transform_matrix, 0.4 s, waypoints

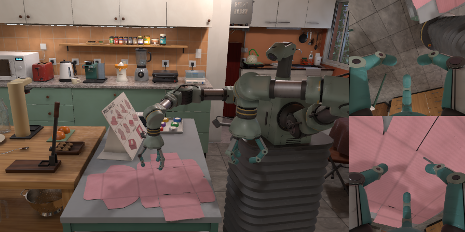R 584 -67 57, 0 0 -100, -100 -1 0, 81, tips 0 -49 146, 42 24 146, -42 24 146. L 356 379 278, 0 0 -100, 0 -100 0, 43, tips 0 30 133, 26 -15 132, -26 -15 132. Base. Camera 719 1150 693, -18 -93 -31, -98 18 2
right matrix: 0.006 -1.000 -0.003 0.584 -1.000 -0.006 -0.002 -0.067 0.002 0.003 -1.000 0.057; gripper: 0.081; thumb: 0.000 -0.049 0.146; index: 0.042 0.024 0.146; middle: -0.042 0.024 0.146
left matrix: 1.000 0.001 -0.001 0.356 0.001 -1.000 -0.003 0.379 -0.001 0.003 -1.000 0.278; gripper: 0.043; thumb: 0.000 0.030 0.133; index: 0.026 -0.015 0.132; middle: -0.026 -0.015 0.132
base: 0.000 0.000 0.000

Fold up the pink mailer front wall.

right matrix: 0.006 -1.000 -0.001 0.585 -1.000 -0.006 -0.001 -0.067 0.001 0.001 -1.000 0.016; gripper: 0.082; index: 0.042 0.025 0.147; middle: -0.042 0.025 0.147
left matrix: 1.000 0.001 0.000 0.356 0.001 -1.000 -0.002 0.379 0.000 0.002 -1.000 0.278; gripper: 0.044; index: 0.025 -0.015 0.132; middle: -0.025 -0.015 0.132
